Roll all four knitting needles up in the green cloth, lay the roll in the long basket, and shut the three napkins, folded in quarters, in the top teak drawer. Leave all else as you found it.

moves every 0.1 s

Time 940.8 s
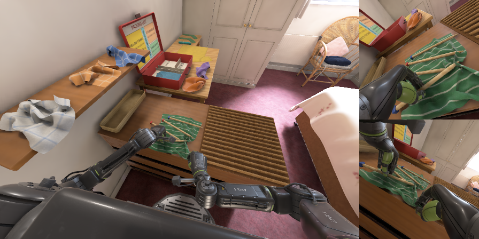C550 R512650310479592534519469593000t515545622i521556625m504556624r487552622l472554609e595610261 L476649339506600503487503401007t516466625i521444626m504445626r487447622l472449610e409617270 E512550

R506497500 L492496501500500502500
R507497500 L492496501500500502500
R507497500 L492496501500500503500
R506497499 L491496500500500503500
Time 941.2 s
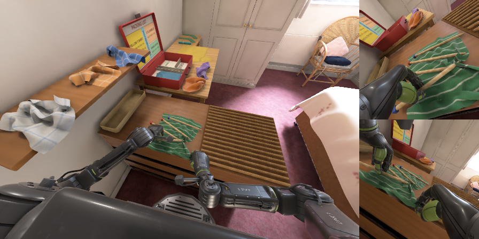C550 R515649310479592534519469593000t515545622i521556625m504556624r487552622l472554609e597609260 L472648340502600503487503401007t516466625i521444626m504445626r487447622l472449610e407616271 E512550

R507497499e506495501 L491495501501500503500
R507497500 L492496501
R505497500 L493496501500500502500
R504497500 L493497500500500502500e494494502
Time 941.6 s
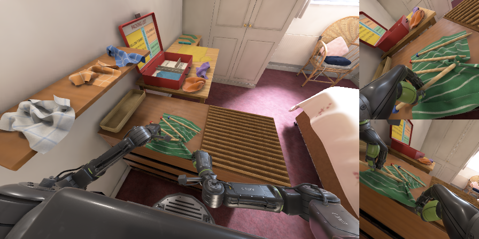C550 R518649309479592534518469593000t515545622i521556625m504556624r487552622l472554609e600607260 L469647339499600503487503401007t516466625i521444626m504445626r487447622l472449610e405615269 E512550

R504498499 L494497500501499502500
R504498499 L496497500
L498498500500500501500
hold
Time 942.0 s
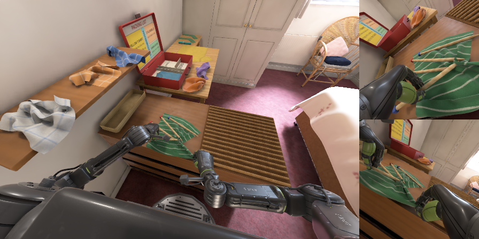C550 R519648310479592534519469593000t515545622i521556625m504556624r487552622l472554609e601606260 L466646341497600504487504401007t516466625i521444626m504445626r487447622l472449610e403613271 E512550

hold
hold
hold
hold
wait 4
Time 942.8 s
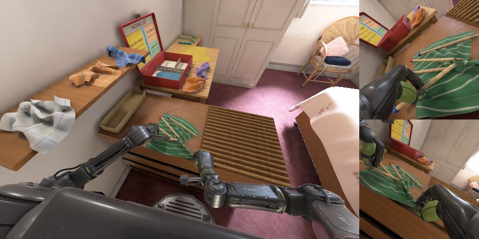C550 R519648310479592534519469593000t515545622i521556625m504556624r487552622l472554609e601606260 L466646341497600504487504401007t516466625i521444626m504445626r487447622l472449610e403613271 E512550

R501499501 L500499501500501500500
R502499502 L499498503501502500500
R504499503 L498498505502503500500
R505498504 L497498506502503500500
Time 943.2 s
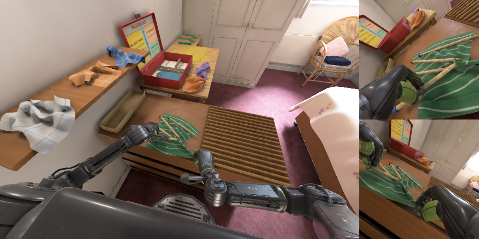C550 R520648312479592534519469593000t515545622i521556625m504556624r487552622l472554609e601605260 L466645343497600506484505401007t516466625i521444626m504445626r487447622l472449610e402612272 E512550

R505498505 L497497507501504501500
R505498505 L497497508502504501500
R506498505 L497497508502504500500
R506498505 L497497507502504500500
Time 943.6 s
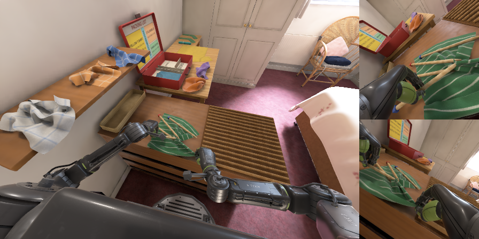C550 R522647314479592534519469593000t515545622i521556625m504556624r487552622l472554609e603604260 L464645346497600508478507403007t516466625i521444626m504445626r487447622l472449610e400610273 E512550

R505499505 L497497507502504500500
R505499505 L497498507502503501500
R505498504 L497498506502503501500
R505498503 L498498505501503500500
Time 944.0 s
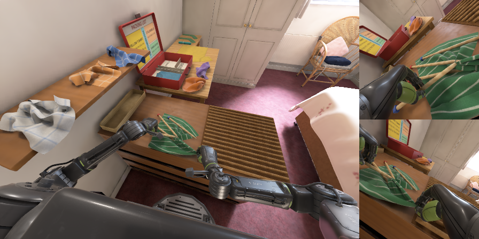C550 R524647316479592534519469593000t515545622i521556625m504556624r487552622l472554609e604603260 L463644349496599511472509404007t516466625i521444626m504445626r487447622l472449610e398608274 E512550

R503499503 L498498504501502500500
R502499502 L499498503501502500500
L500498502
R501498500
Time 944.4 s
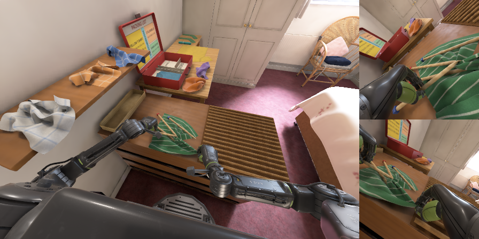C550 R525647317479592534519469593000t515545622i521556625m504556624r487552622l472554609e605602260 L462644351497599512470510405007t516466625i521444626m504445626r487447622l472449610e397607275 E512550

L500499499
hold
hold
hold
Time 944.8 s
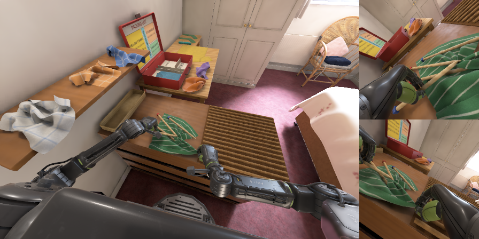C550 R525647317479592534519469593000t515545622i521556625m504556624r487552622l472554609e605602260 L462644351497599512470510405007t516466625i521444626m504445626r487447622l472449610e397607274 E512550

hold
hold
L507496507501501499500
L513494516
L517492522500501498500
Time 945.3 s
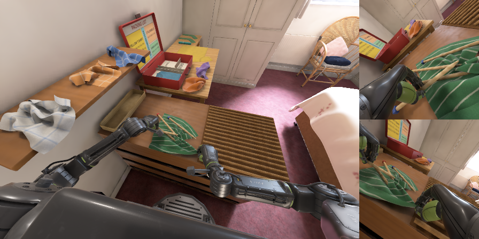C550 R525647317479592534519469593000t515545622i521556625m504556624r487552622l472554609e605602260 L465643354498599512470511405007t516466625i521444626m504445626r487447622l472449610e400608277 E512550

L519490525501502497500
L521490527501502496500
L522490529501502496500
L524490530501502496500
